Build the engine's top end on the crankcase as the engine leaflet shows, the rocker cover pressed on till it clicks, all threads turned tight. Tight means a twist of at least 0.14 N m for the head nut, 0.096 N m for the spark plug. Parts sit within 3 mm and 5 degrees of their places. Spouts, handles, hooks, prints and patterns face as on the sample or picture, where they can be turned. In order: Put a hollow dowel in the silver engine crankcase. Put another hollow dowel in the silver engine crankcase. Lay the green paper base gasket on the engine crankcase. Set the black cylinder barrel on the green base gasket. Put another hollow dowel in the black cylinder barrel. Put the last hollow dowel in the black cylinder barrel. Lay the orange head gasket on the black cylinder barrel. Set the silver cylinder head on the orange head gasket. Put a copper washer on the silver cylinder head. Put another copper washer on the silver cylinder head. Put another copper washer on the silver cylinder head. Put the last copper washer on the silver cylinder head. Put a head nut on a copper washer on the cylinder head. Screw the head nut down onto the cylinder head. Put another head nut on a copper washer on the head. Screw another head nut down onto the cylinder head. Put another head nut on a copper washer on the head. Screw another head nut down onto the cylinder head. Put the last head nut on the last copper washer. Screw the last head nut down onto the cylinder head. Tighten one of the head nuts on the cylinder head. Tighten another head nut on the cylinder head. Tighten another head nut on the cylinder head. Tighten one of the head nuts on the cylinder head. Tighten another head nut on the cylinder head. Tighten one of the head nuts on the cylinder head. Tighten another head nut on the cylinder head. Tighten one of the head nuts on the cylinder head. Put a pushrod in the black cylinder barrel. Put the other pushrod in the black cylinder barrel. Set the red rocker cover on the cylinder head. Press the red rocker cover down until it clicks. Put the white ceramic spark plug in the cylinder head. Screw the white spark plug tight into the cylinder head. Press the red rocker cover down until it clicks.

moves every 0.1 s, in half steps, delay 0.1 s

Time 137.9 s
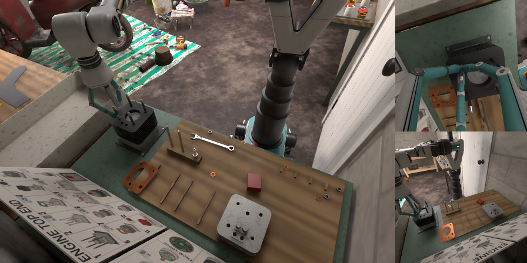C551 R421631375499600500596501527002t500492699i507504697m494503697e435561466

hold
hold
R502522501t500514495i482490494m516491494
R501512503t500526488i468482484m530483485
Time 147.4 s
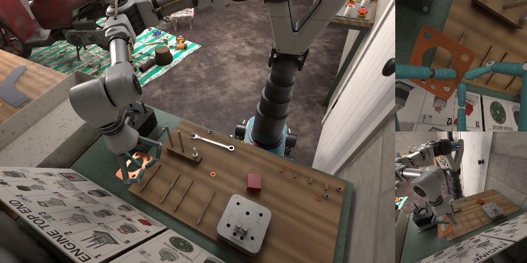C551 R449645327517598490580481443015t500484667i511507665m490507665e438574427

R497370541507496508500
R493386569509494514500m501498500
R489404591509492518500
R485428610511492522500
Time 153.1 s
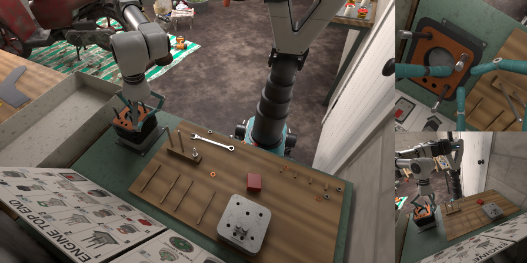C551 R441640373485599507585517450036t500476667i521512668m479512667e434565458

R498462504491500479500
R497454505489500474500
R498458504490500477500
R499472502
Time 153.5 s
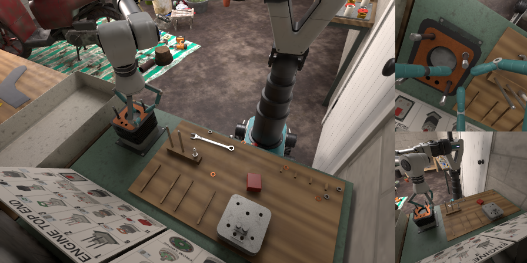C551 R441635373495600502586505450036t500475667i521512668m479512667e435562462

hold
hold
hold
hold
hold
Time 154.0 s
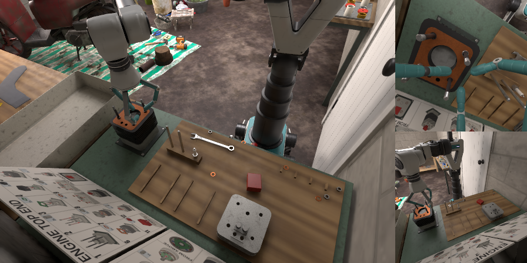C551 R441633373500600500586500449036t500475667i521512668m479512667e435561465

hold
R502498501
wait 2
R501480503
R504456500
R514424491500498500500
R528402476500492500500t500497500i503501500m498502500
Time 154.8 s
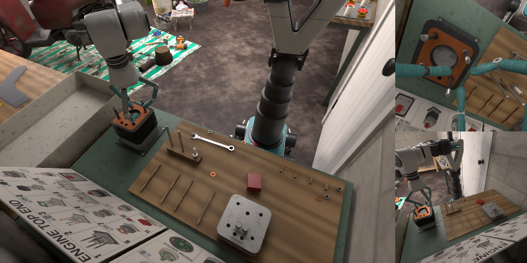C551 R441629373500600500586500449036t500475667i521512668m479512667e435561465

R553410451500480500500t500492507i508504507m493504507
R575428426500470500500t500487522i512507522m488507522
R593452409500464500500t500488529i509506528m491505528e498504384
R600468399500462500500t500489520i508505520m492505520e503502377
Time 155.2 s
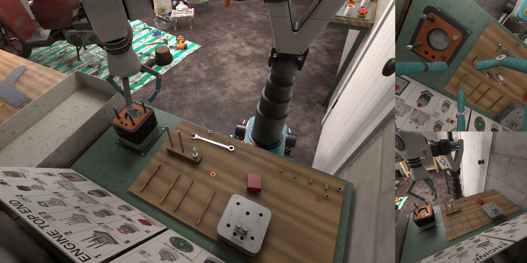C551 R449616365500600500591500459061t500464684i532518684m468518683e434561456

R604482396500460500500t500483510i514508511m486508511
R606496397500460500500t500481503i518510504m483510504
R606514397500460500500t500480501i519511501m481511502
R603528398500460500500t500482500i516509500m484509500
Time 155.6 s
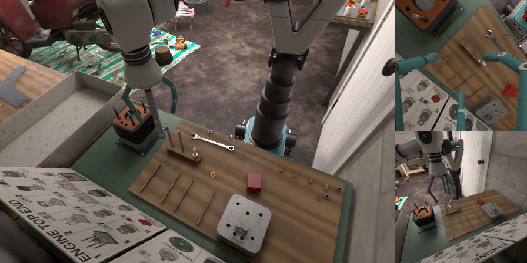C551 R465614347500600500598500481102t500442700i550529700m451528699e435561434

R601540402498460499500t500483500i515509500m485509500
R600548403497460501500t500485500i513508500m487508500
R598552402497460501500e548524394
R598552402497460501500
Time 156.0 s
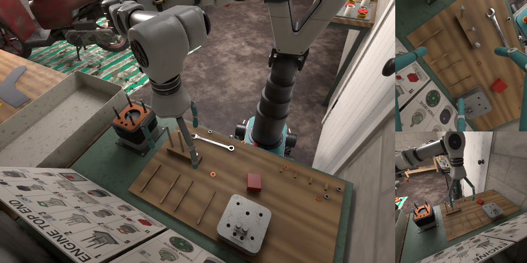C551 R481620331500600501600500503146t500421700i568540700m432540700e441565414

R598552402498460499500
R597552404498462499500m499500500
R597552404498462499500
R597554404499462502500
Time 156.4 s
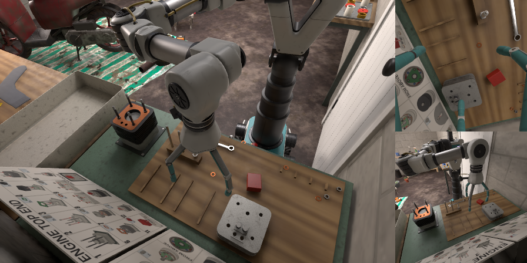C551 R496629315500600501597499525150t500419699i570541699m430541700e451569396

R597552404497462501500
R593550409497462501500
R577540425497468501500e575512435
R558530445497476501500e556506453
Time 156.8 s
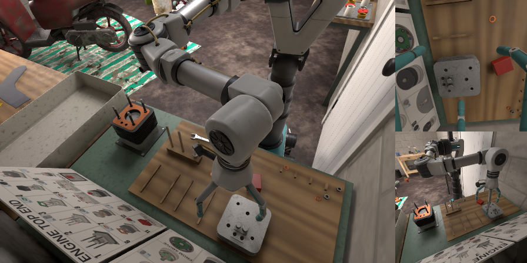C551 R511638299500600501589499545150t500419699i570541699m429541700e465573380

R535516468
hold
hold
hold
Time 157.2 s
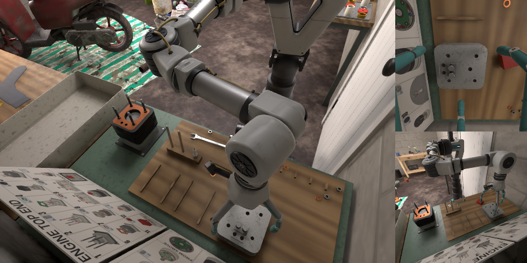C551 R516641293500600500585500552150t500419699i570541699m429541700e473574374

hold
R504510502
R503524499
R503548499
R504566497500502500500
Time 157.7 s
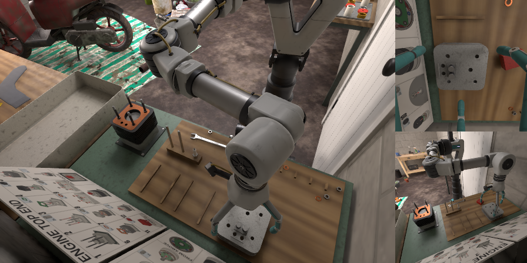C551 R517644293500600500585500552150t500419699i570541699m429541700e473574374

R504570500
R504560500
R502544501
R502530501
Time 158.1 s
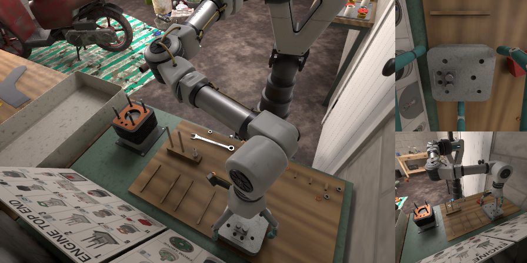C551 R517655293500600500586500551150t500419699i570541699m429541700e474580374

hold
hold
hold
Rt500503500i498498500m502499500
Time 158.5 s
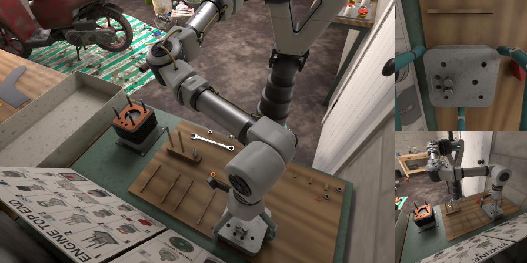C551 R517658293500600500586500551150t500419699i570541699m429541700e475582375

Rt500509500i493495500m507496500
Rt500502500i498499500m502499500
Rt500516501i480488502m520488502
Rt500536500i454473498m546474498
Rt500558493i428458485m571459485
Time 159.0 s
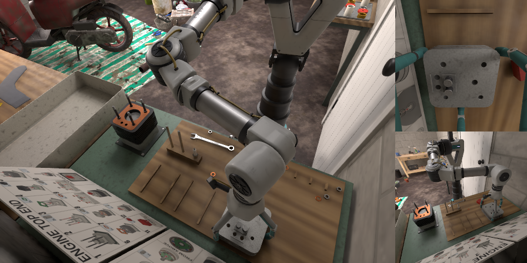C551 R517658293500600500586500551136t500426700i565538700m436537700e475582375

Rt500562491i422454480m577456480
Rt500559492i424454481m574457482
Rt500552495i433458487m566462487
Rt500547497i439461490m561465490
Rt500543497i443463492m556468492
Rt500540499i446465494m553470494
Rt500538499i449466495m551471495
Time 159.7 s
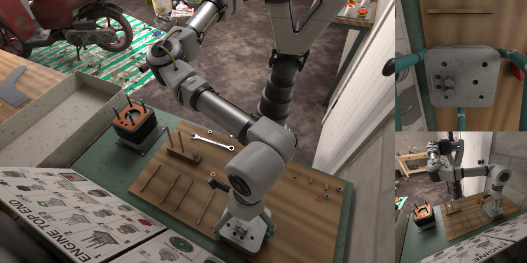C551 R517658293500600500586500551132t500430699i563538700m438537700e475582375

R501494503t500536499i452468496m548473496
R502490501
R502484501
R502478501
R504470502
R504464502
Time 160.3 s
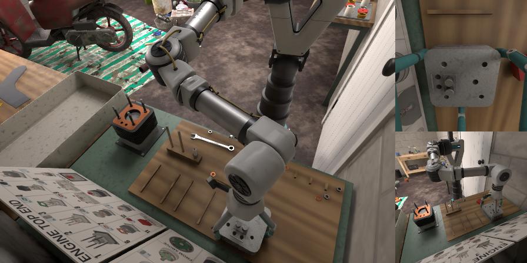C551 R517657293500600500586500551132t500430699i564538700m438537700e474582375

R504468502
R502470501
hold
hold
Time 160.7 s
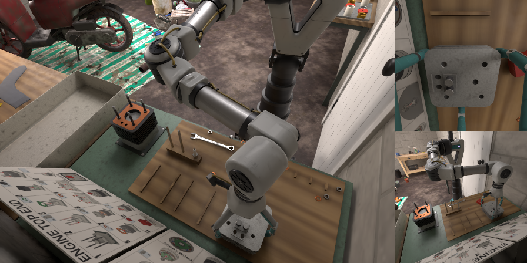C551 R517653293500600500586500551132t500430699i564538700m438537700e474580374

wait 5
R505490503
hold
Ri452467496m548474496
R503490504
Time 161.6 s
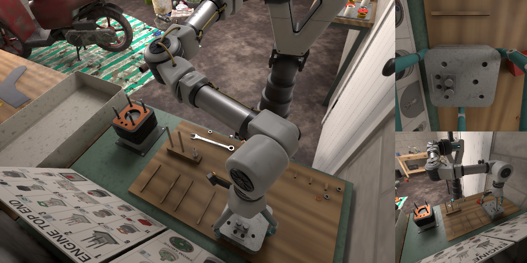C551 R517653293500600500586500551132t500430699i564538700m438537700e474580374

hold
Rt500537499i450468495m548473495
R502486501t500538499i448467495m549472495
R501472503
R496450507
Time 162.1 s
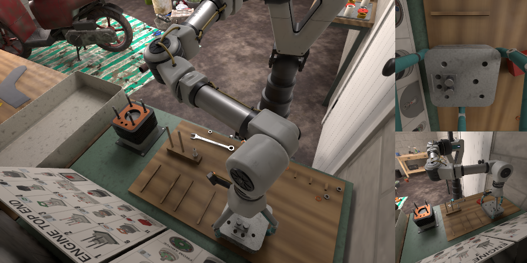C551 R517652293500600500586500551132t500430699i564538700m439537700e474580374

R478426525e468466517
R457408548e445460537
R433404569m550471495e425460558
R419408582e416464574
